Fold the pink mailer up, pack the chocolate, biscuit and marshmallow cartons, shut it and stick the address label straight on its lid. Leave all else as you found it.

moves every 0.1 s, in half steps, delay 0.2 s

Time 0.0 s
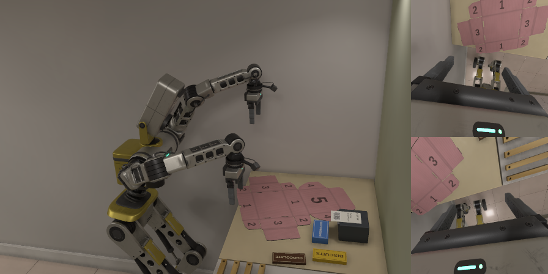C523 R515723619500600500466500406110e446680601 L545686724500600500466500406110e477656727

hold
R500496500 L500496500
R500488500e500488500 L500488500e500488500
R500476500e500474500 L500476500e500474500
R500464500e500464500 L500464500e500462500
R500456500e500458500 L500456500e502460500
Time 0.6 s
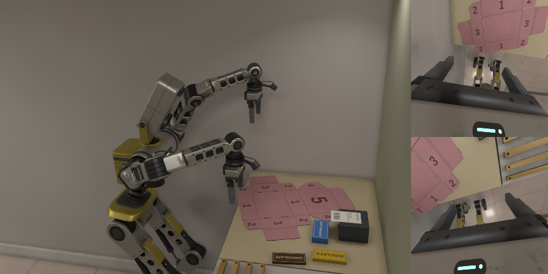C523 R515721619500600500466500406110e446679601 L545684724500600500466500406110e478655727

R500448500e502454502 L500448500e504458504
R500450500e500456502 L500452500e504458502
R500456500e500458500 L500458500e500458500
R500462500e500460500 L500460500e500458500
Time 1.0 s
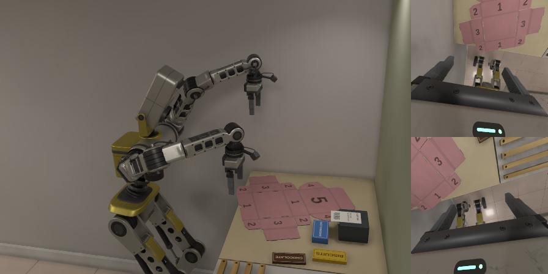C523 R515710619500600500466500406110e446667602 L545673724500600500466500406110e478644728

R500460500e500460500 L500458500e500460500
R500462500e500460500 L500460500e500460500
R500460500e500460500 L500460500e500460500
R500460500e500460500 L500460500e500460500
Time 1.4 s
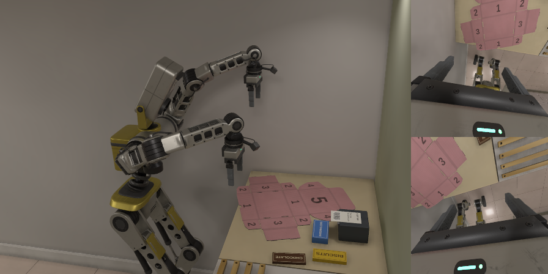C523 R515701619500600500466500406110e446659602 L545664724500600500466500406110e478635728

R500460500e500460500 L500462500e498460500
R500462500e500460500 L500462500e500460500
R500462500e500460500 L500462500e500460498
R500460500e500460500 L500460500e500460498
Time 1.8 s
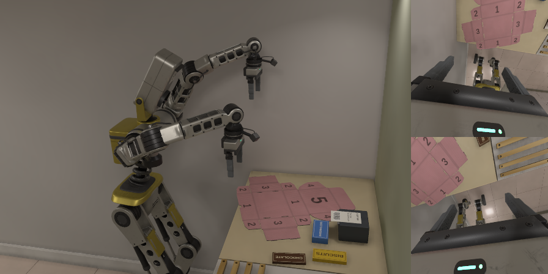C523 R515692619500600500466500406110e446650602 L545655724500600500466500406110e478627728

R500458500e500460500 L500458500e500458500
R500458500e500460500 L500458500e500458500
R500462500e500460500 L500460500e498458500
R500470500e500462498 L500468500e496458496
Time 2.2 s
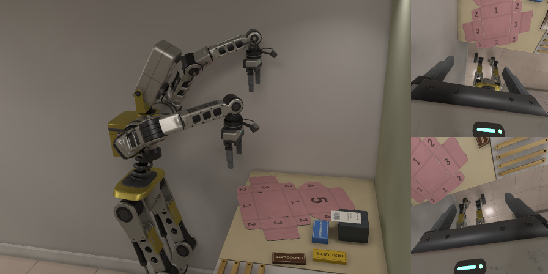C523 R515683619500600500466500406110e446641602 L545646724500600500466500406110e478618728

R500480500e498470496 L500480500e494466496
L500492500
hold
hold
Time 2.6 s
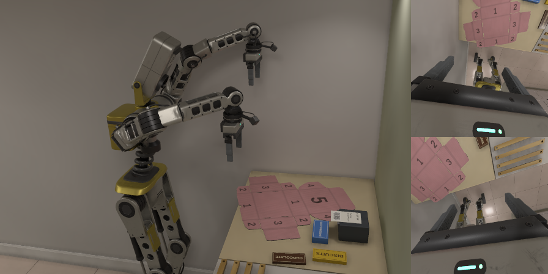C523 R515679619500600500466500406110e446635601 L545642724500600500466500406110e477611727

hold
hold
R500498500
B500500494
B501500484
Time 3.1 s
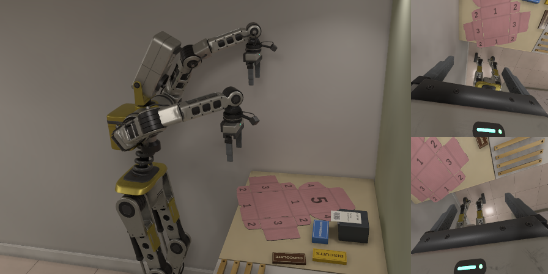C523 R515679619500600500466500406110e446635601 L545642724500600500466500406110e477611727

B502500472
R498500496 L500500496 B503500461
L500500496 B504500451
B504500442
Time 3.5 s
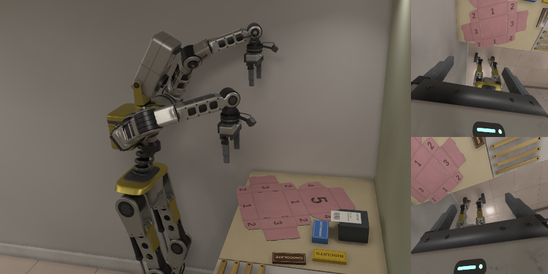C523 R510679614500600500461500408110e438635599 L546642716500600500461500408110e479611722

B504500435
R498500500 L498498498 B505499429
B505499425
B505500422
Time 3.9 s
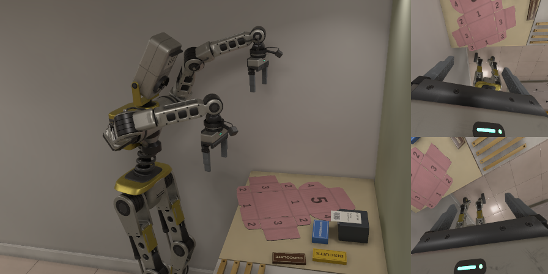C523 R492679598500600500445500417110e418635596 L546642692500600500445500417110e482611709

B505500421
B506500422
B505499425
B505499430
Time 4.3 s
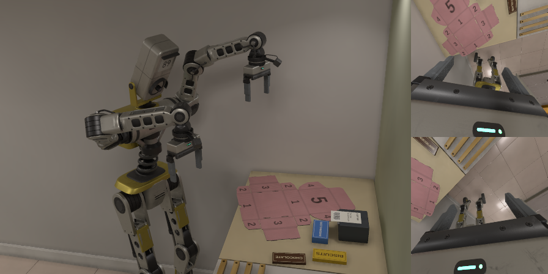C523 R468679584500600500429500430110e398635597 L541642665500600500429500430110e482611697

B504500437
B504500444
B503500453
B503500463
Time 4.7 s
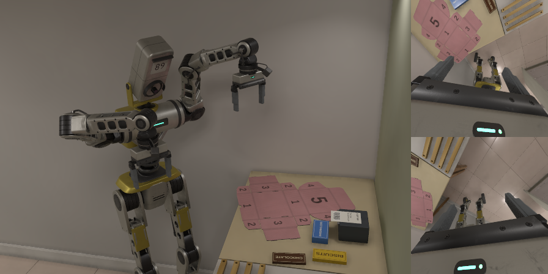C523 R439679574500600500415500448110e372635604 L528642636500600500414500448110e478611680

R502500500 L502500502 B502500474
B501500486
R504498500 L504500502 B501500499
B506500512
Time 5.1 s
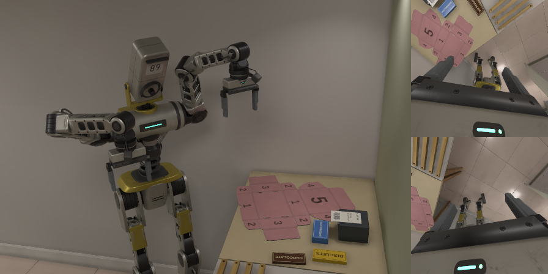C523 R426679572500600500410500457110e364635608 L521642625500600500410500457110e476611675

R502500500 B514500527
R504502498 L504502498 B522501541
B528501553
B533502562
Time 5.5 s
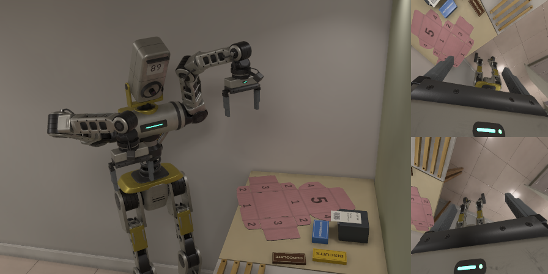C523 R435678569500600500412500452110e374635600 L527641627500600500412500453110e480611674

R502500500 B537502569
B538503573
L502502500 B538503573
B537503570
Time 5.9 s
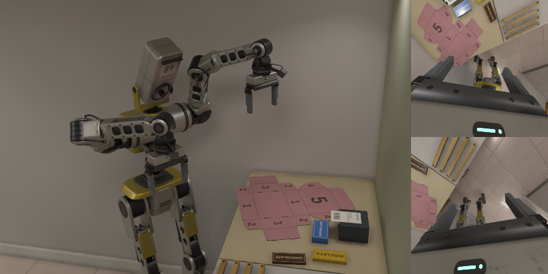C523 R469679562500600500423500436110e405635579 L548641636500600500423500437110e494611674

R500498502 B534502564
B529501555
B522501544
R496498500 B515501530
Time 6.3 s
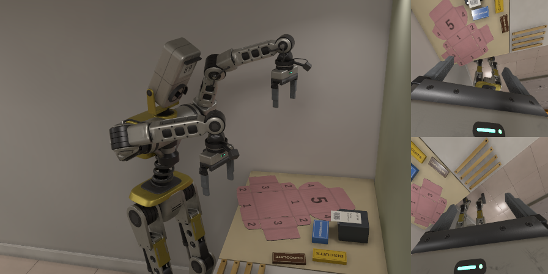C523 R506679561500600500437500422110e438635565 L569642650500600500437500422110e507611675

L496498500 B508500515
R494498500 L496498498 B500500508
R494500498 B492500514
B485500527
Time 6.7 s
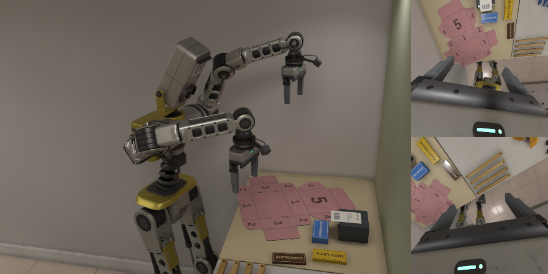C523 R520679563500600500444500417110e449635563 L575642657500600500444500417110e510611677

R501498506 B479499542
L500500506 B473498554
R502500502 B469498564
L498498502 B466498570
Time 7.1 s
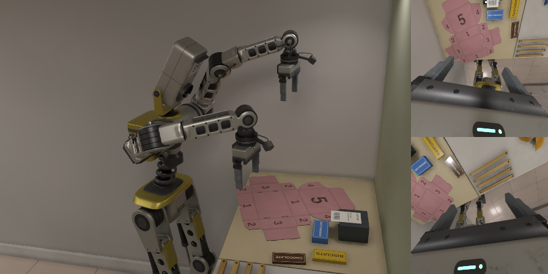C523 R524679574500600500452500412110e454635568 L571642672500600500452500413110e502611688

B464498573
B463497574
B464497572
B467498568
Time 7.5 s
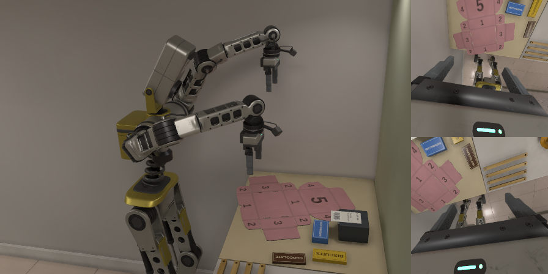C523 R531679600500600500471500404110e465635580 L556642706500600500471500404110e485611707

B471499560
B476499549
B481499537
R500500496 B488499523
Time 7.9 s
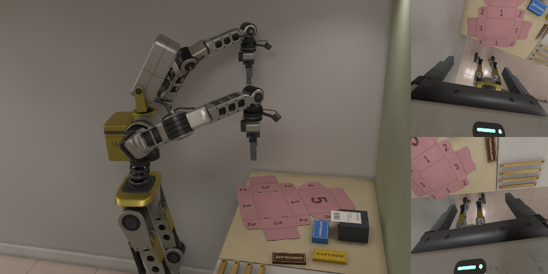C523 R533679624500600500490500400110e471635591 L536642733500600500490500400110e468611720

L502500496 B495500510
R500502496
hold
hold
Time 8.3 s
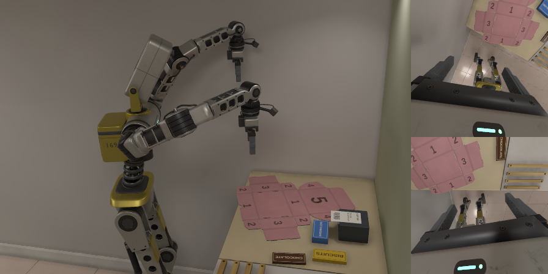C523 R532678631500600500496500400110e472635593 L528641740500600500496500400110e463611722

hold
L500500500
hold
hold
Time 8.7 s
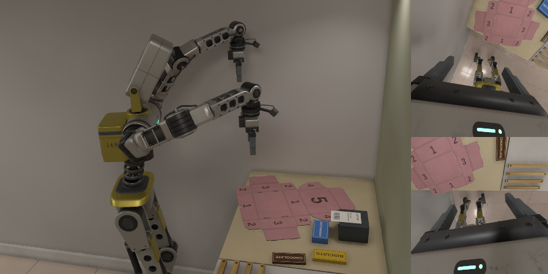C523 R532679631500600500496500400110e472635593 L529642740500600500496500400110e464611722

hold
R498504500500502502460 L493490511504500498460
R496512500500504504460 L486478525508500497460e495500492
R494522501501508508460 L472458546512500495460e487494493
R490528501501512510470 L457442563518498496460e476484500
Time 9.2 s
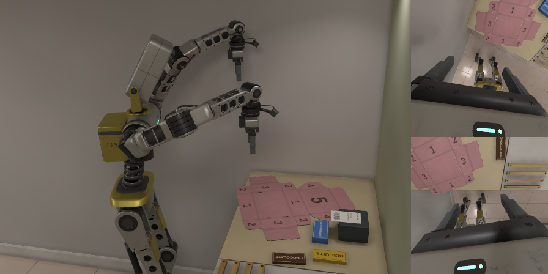C523 R531680631498600500495500400070e472636593 L528639742501600503496503400080e463611722

R488536501499516514500 L437426579523496494460e461476505
R484540501499518516500 L423418586525496494460e455476506
R484542501501518516500 L411416583524494496500e453476508
R484542499501518516500 L403420576522492498500e451476506
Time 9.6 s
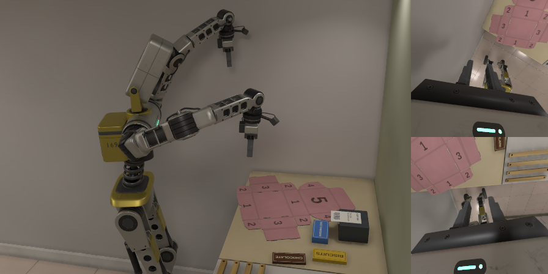C523 R529687631489599500484499401040e474638593 L515624758505598518498519402000e455607722

R482542499501518516500 L394426569520492500500e450478504
R482540501499520516500 L386432565518490501500e450482504
R480540500499520516500 L381438558516490503500e450486502
R480540500499520516500 L375444552514488503500e460492495
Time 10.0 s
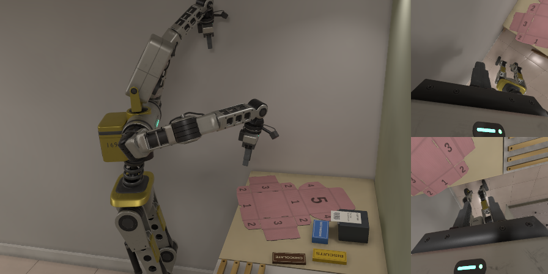C523 R525696631477597503471496405040e476642593 L492608773505594533505533406000e444602723

R478540500499522516500 L368454543510488505500e475500486
R478542500499524518500 L365460535507488507500e487502485
R476544502498524520500 L361468529505488508500e493502487
R474544504498526520500 L360478522503488508500e493502491
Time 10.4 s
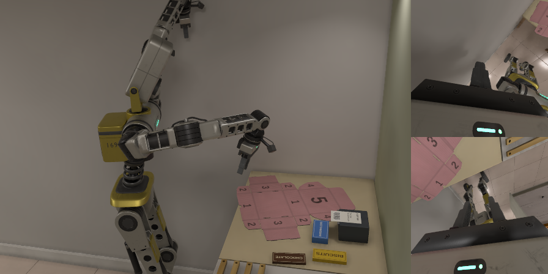C523 R520705631466594507456490411040e477646592 L464598783499592540512540409000e438601722

R471546506498528520500 L356486514501488510500e495502494
R469550507500530522500 L353494506499488514500e494502496
R465554513500534524500 L354504494496490520500e500502496
R460558519500538528500 L367510487492492519500e510502499
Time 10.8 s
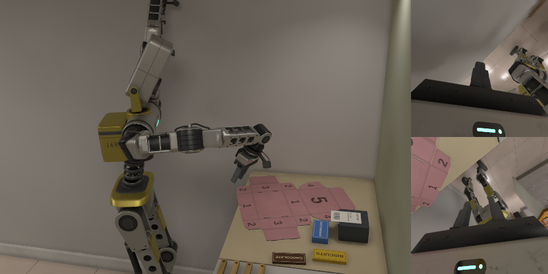C523 R514715632453587514441481422040e478651591 L433594787489591540517541410000e436601720

R451566530501544534500 L419506489495494514500e512500501
R449568536503548536500 L472502496e506500500
R468544525502532524500 Le504502500
R489514509
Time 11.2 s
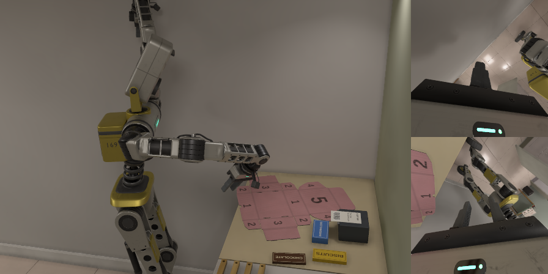C523 R504729638441574532425465443040e478660588 L414596785480591536517539410000e437601720

hold
L500500502
hold
Le518500505
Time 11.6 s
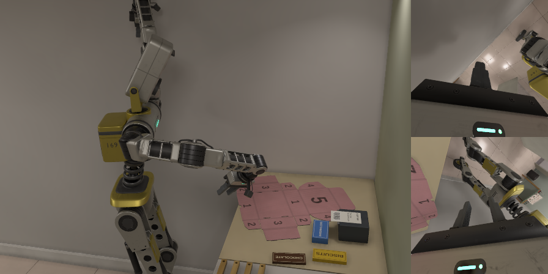C523 R503731639440572535424462447040e478662588 L414596785479591536517540410000e437602720

Le535502513
Le541504517
Le538504521
Le538504523
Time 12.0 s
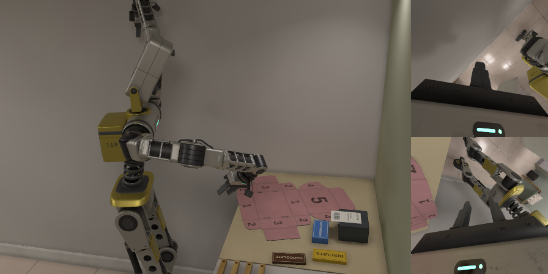C523 R503731639440572535424463447040e478662588 L414596785479591536517540410000e441602721

Le538504525
Le536504529
R500502500500502500500 L502500498500502504500e536508527
R498506502500504502500 L511496489501502510500e535512513
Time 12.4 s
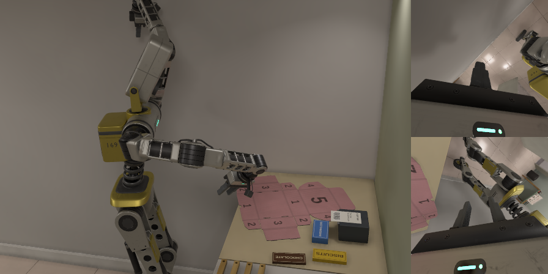C523 R503731639440572535424463447040e478662588 L414596785479591536517540410000e451603728

R494512501500506504500 L524490474502504520500e543520494
R490520503500510506500 L546484452503508536500e568540482
R486528505499514510500 L566480433504512552500e592564478
R481536508501518512500 L583482417503514564500e606588479
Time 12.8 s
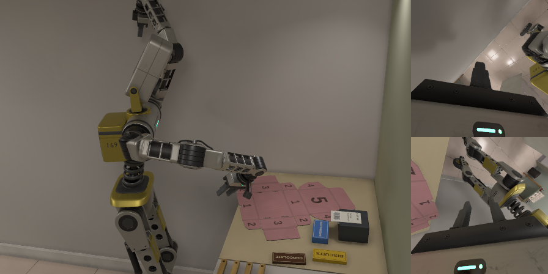C523 R501733640440571538423460451040e478663587 L419594779467586539507543410000e461608728

R477538510501522514500e489534485 L592490409500514572500e608606483
R477538510499522514500e485538483 L596500408498512574500e601620494
R475538512499522514500 L596510408496510574500e588628507
R475536516501524516500 L598522410494506576500e571634510
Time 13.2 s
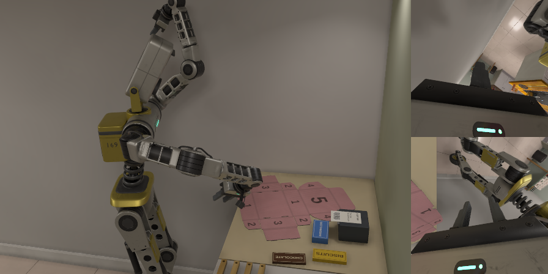C523 R497741642439565546420452462040e476670584 L438592760433559545475539411000e484630724

R475536516501526518500 L595530414492504578500e555638511
R472536518499526518500 L591538415492500578500e539636511
R472534522499526518500e494514496 L589544421492496576500e520638504
R472532526501526518500e489526491 L586550427492492576500e505636506
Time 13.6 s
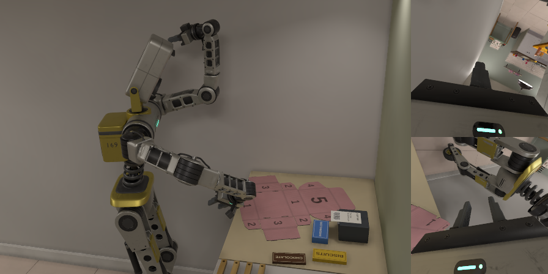C523 R492748645441558556421443476040e474674583 L456596743414522546457518412000e494652725

R476530528501528518500 L582554433494488576500e492636503
R473530532502530520500 L579560440498482574500
R475526536502530520500 L579562448500480574500e467632515
R479522538502530522500 L580566456504478573500e457624531
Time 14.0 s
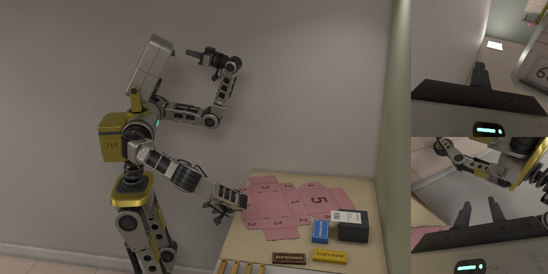C523 R486755651446550568427433491040e472680581 L475607728413473540461490408000e496682727

R482520543502532522500 L579570462510474571500e445620534
R486516545502532522500 L581574469516474570500
R488512547504534522500 L582578475520474568500
R494508550504534524500 L582586481525474566500
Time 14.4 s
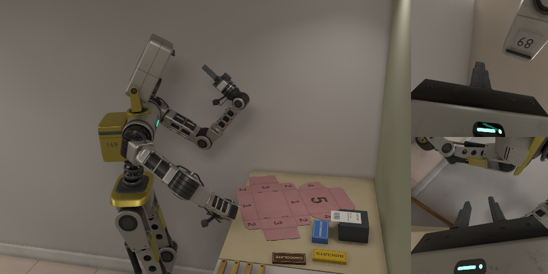C523 R481760661457539581441420507040e469687580 L494624718439424521491481402000e483716733

R498506550504534526500 L581594487531474567500
R502504548504536524500 L579604494533476565500
R506500549504536526500 L572612500535480565500
R512498547504536526500 L566618505537480563500
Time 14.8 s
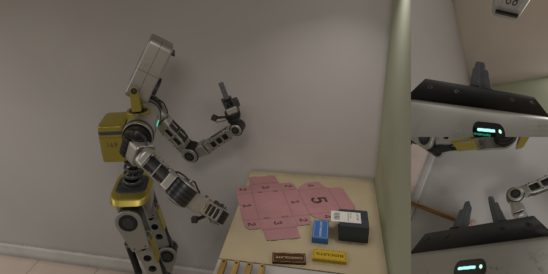C523 R480762671473530592460410518040e466694580 L512644715482402494515504401000e465734745

R516496547504536528500 L559624513539482563500
R520496544504538530500 L551630520541482564500
R527494542505538533500 L540634523541482562500
R531492541505540535500 L528636530541482560500
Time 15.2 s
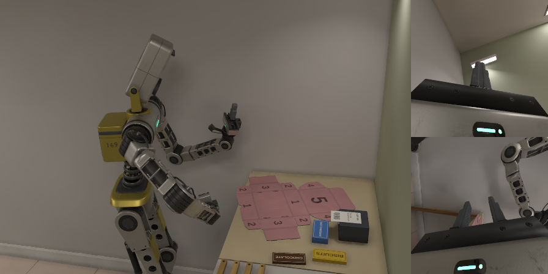C523 R484761682494524597487404523040e463700580 L525671717531411467518540410000e443741761

R539492539505544537500 L515636537543482560500
R549492536505548543500 L500632544545480558500
R558494531504550548500 L486622545544480554500
R564496523504552552500 L475600538538482545500
